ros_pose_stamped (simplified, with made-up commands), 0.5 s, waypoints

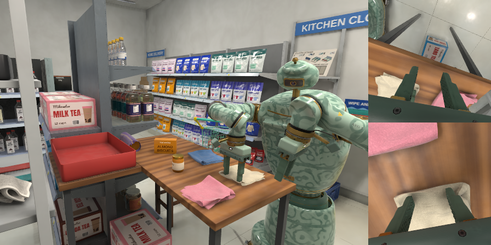R 605 20 19, 0 -2 -100, -1 -100 2, 56. L 610 215 98, 2 -24 -97, 99 14 -2, 40. Base. Camera 1204 544 374, -57 -80 -20, -82 58 2
right_pose: {position: {x: 0.6047, y: 0.0196, z: 0.0195}, orientation: {x: 1.000, y: -0.004, z: 0.003, w: 0.010}}
right_gripper: {position: 0.0556}
left_pose: {position: {x: 0.6099, y: 0.2149, z: 0.0981}, orientation: {x: 0.652, y: 0.749, z: -0.084, w: 0.084}}
left_gripper: {position: 0.0404}
base: {forward: 0.0000, left: 0.0000, turn_left: 0.000}

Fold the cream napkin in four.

right_pose: {position: {x: 0.6058, y: 0.0191, z: 0.0111}, orientation: {x: 1.000, y: -0.003, z: 0.001, w: 0.007}}
left_pose: {position: {x: 0.6108, y: 0.2148, z: 0.0974}, orientation: {x: 0.652, y: 0.749, z: -0.084, w: 0.083}}
base: {forward: 0.0000, left: 0.0002, turn_left: 0.000}
